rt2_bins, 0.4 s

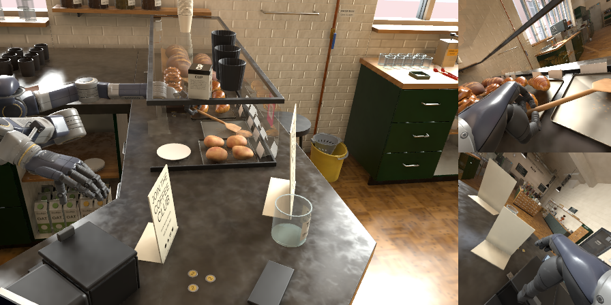R 457 -471 202, 36 -11 -93, 88 -29 38, 96, tips 15 -12 123, 21 106 124, 4 106 125, -13 107 122, -28 104 102. L 812 377 45, 46 9 -88, -60 -70 -39, 0, tips 17 -35 107, 19 -56 108, 7 -45 63, -10 -43 56, -22 -42 51. Camera 645 -1258 750, 17 86 -49, 98 -17 5

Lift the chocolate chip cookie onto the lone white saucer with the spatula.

0 128 128 128 128 128 128 0 128 128 128 128 128 128 128 128 128 128 128 128 128 128 128 122 127 125 128 128 128 255 128 128 128 128 128 128 128 128 128 128 128 128 128 128 128
